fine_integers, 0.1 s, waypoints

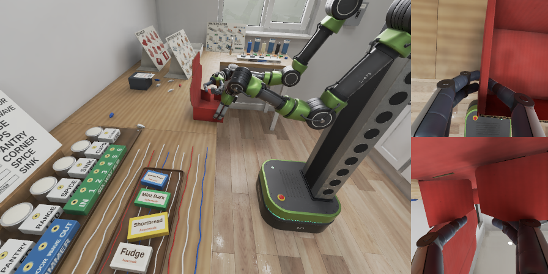R 663 -88 75, 21 96 -20, -97 22 5, 43, tips 0 -31 145, 12 29 147, -12 29 147. L 624 115 37, 35 1 -94, -5 -100 -2, 5, tips 0 16 143, 12 -6 146, -12 -6 143. Base. Camera 637 887 506, 4 -79 -62, -100 -8 4
66277,-8759,7503,-11448,14960,9982,4270,0,-3068,14505,1152,2897,14654,-1152,2929,14660,62423,11526,3673,-30748,764,-5549,485,0,1585,14288,1152,-575,14616,-1152,-645,14283,0,0,0

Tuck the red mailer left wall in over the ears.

66134,-8754,6898,-11416,14960,10047,4327,0,-3106,14516,1151,2886,14640,-1152,2940,14658,62444,11224,3719,-30828,844,-5595,2014,0,2616,14388,1152,-2092,14560,-1152,-1930,14422,5,-17,-12
